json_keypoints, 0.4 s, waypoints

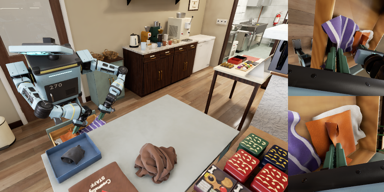R 350 -64 714, -1 -64 -77, 0 -77 64, 4. L 387 156 765, -1 -61 -79, 0 -79 61, 5. Base. Camera 1454 -271 1649, -64 57 -51, 66 75 0
{"right": {"points": [351.4, 12.5, 806.4, 349.6, -54.9, 706.4, 349.7, -73.1, 721.5]}, "left": {"points": [388.5, 229.7, 859.8, 387.2, 146.1, 772.8, 387.3, 165.7, 757.5]}, "base": [0.0, 0.0, 0.000]}

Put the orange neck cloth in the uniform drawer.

{"right": {"points": [351.4, 14.8, 804.0, 349.8, -53.0, 704.4, 349.9, -70.8, 719.2]}, "left": {"points": [388.3, 229.5, 859.5, 386.8, 146.2, 772.3, 386.9, 164.3, 758.1]}, "base": [0.0, 0.1, 0.000]}
